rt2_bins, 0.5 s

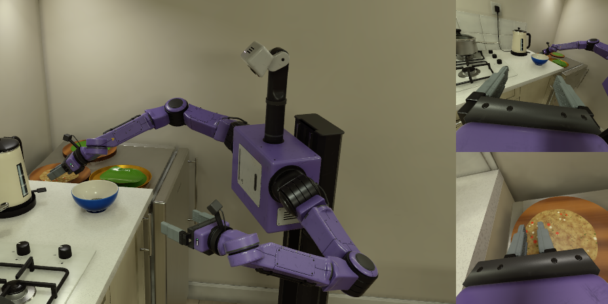R 727 -488 44, 78 -28 -56, -34 -94 -1, 24. L 448 344 246, 45 -89 -7, -89 -45 -5, 94. Base. Camera 759 1508 928, -32 -87 -38, -94 33 3

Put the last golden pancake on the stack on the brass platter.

0 127 129 125 126 129 128 189 128 128 128 128 128 128 0 128 128 128
